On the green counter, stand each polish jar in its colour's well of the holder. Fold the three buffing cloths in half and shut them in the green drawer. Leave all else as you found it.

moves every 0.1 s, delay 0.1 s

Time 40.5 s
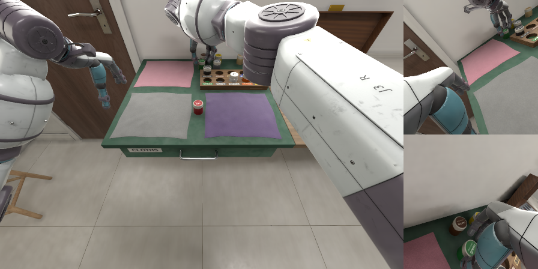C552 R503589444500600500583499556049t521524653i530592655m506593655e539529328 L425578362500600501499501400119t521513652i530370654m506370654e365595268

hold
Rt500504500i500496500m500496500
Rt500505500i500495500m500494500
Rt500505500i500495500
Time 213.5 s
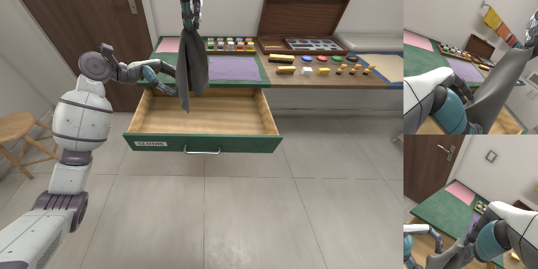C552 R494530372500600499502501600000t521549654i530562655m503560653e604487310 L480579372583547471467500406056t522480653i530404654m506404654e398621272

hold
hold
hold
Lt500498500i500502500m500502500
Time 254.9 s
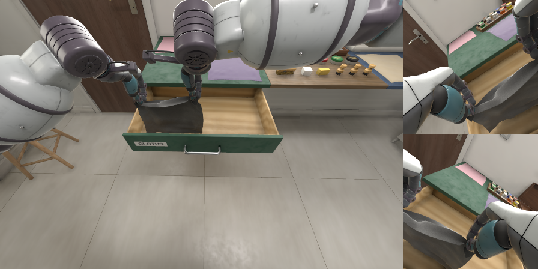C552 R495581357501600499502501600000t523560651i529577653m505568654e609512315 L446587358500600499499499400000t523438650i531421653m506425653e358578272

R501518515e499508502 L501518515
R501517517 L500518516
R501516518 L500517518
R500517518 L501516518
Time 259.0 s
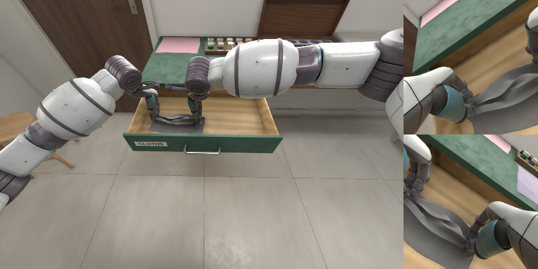C552 R495621369500597476502524597000t523560651i529577653m505568654e603535320 L446622376500597476499476403000t523438650i531421653m506425653e371590280

L500501499499500500500
hold
L500500500t503472485
hold
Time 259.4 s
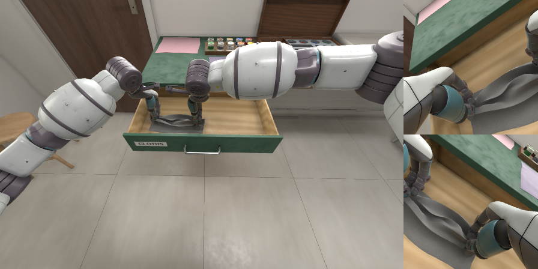C552 R495623368500597474502526597000t523560651i529577653m505568654e603536320 L446623375500597474499474403000t523438650i531421653m506425653e371590280

hold
Rt503523488i500485495m501491495 Lt503477488i499517494m500507497
Rt501501497i501496498m501503498 Lt500500497i499506498m500498499
Rt499475502i501508501m501516500 Lt499526502i499493500m500488501
Rt499470503i501513502m500517500 Lt499531503i499489501m500484502
Rt498465503i500515503m500520502 Lt499536503i499486502m500486502
Rt499481501i500508501m500510501 Lt499520501i500493501m500494501
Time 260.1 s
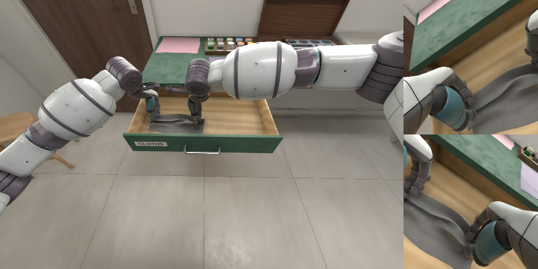C552 R495623368500597474502526597018t522543652i530583654m506581654e603535320 L446623375500597474499474403019t522456652i530417653m506416654e371590280

Rt500492500i500502500 Lt500508500
Lt500501500
Rt500501500
hold
hold
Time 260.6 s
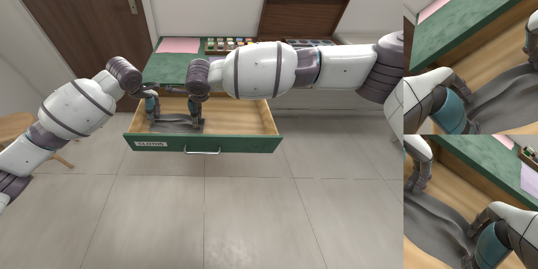C552 R495623368500597474502526597045t521526653i530591655m506590654e603535320 L446623375500597474499474403045t521475653i530410654m506410655e371590280

hold
R500498500 L500498500
R500495501501500501500 L500495500501500500500
R501491501502500501500 L500490499502500500500
R502486501503500500500 L500486499503500500500
R502483501504500500500 L501482499504500500500
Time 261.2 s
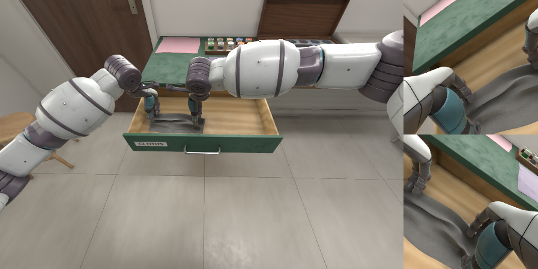C552 R496620368499597476501524597045t521526653i530591655m506590654e604535319 L446621375500597476499476403045t521475653i530410654m506410655e370590280

R502481501505500500500 L501481498505500500500
R502482501505500500500 L500481498506500500500
R502481502506500499500 L500481498506500500500
R503481502506500499500e504486498 L500482498505500500500
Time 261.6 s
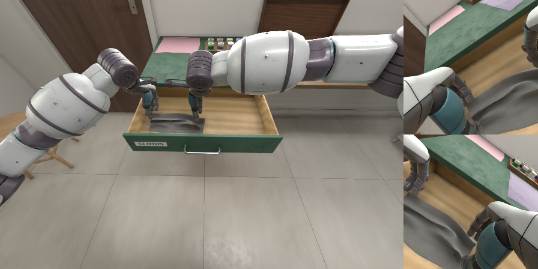C552 R496613369499598483501517598045t521526653i530591655m506590654e606531319 L447613375500599483499483401045t521475653i530410654m506410655e369588279

R502482501505500500500e503487498 L501482498505500500500
R502485501503500500500 L501484499504500500500
R501488501502500500500 L501487500
R501493501 L500493500
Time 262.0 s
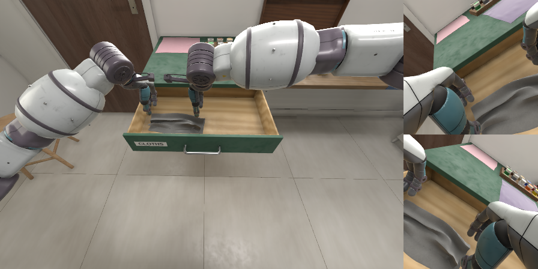C552 R497606370499599489501511599045t521526653i530591655m506590654e607526318 L447606375500599489499489401045t521475653i530410654m506410655e367586278

hold
hold
hold
R499504501501500500500t500503500i500496500m500496500 L500504501501500500500t500497500i500503500m500504500
R499509501502500500500t500505500i500495500m500495500 L500508501502500500500t500495500i500504500m500505500
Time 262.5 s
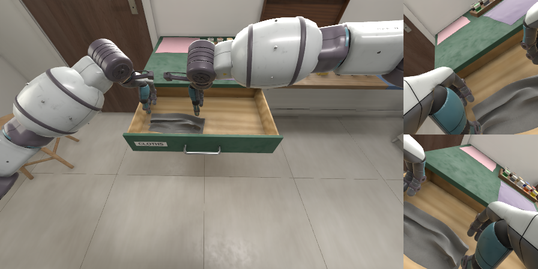C552 R498605370499599489502511599045t521526653i530591655m506590654e608525317 L447605375500599489499489401045t521475653i530410654m506410655e367586279

R498516501504500500500i500495500m500495500 L499515502504500500500i500504500m500505500e495503491
R497520502505500500500m500499500 L498519503506500500500t500501500i500499500m500501500
R496523502506500500500t501513497i500491498m500495498 L498523503507500500500t500492499i500505499m500503499
R496523503506500500500t500501500i500499500m500499500 L499523504507500499500t499500500i500501500m500501500
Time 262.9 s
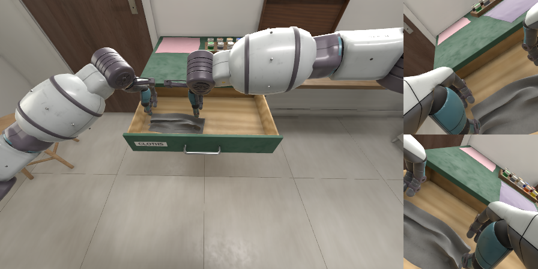C552 R497610371500600494501506600035t521530653i530585655m506585654e607529318 L446610376500600494499494400036t522471653i530413654m506415655e365587276

R498525502505500499500t500507499i500494499m500496500 L499524503505500499500t500497500i500502500m500502500
R499525502504500499500t499494502i500504501m500502501 L499524503503500500500t501487497i500508499m500505499
R499524501 L500523502t500499500i500499500m500500499
R499523500t500495501 L500522501501500500500t500503501i500499501m500498500
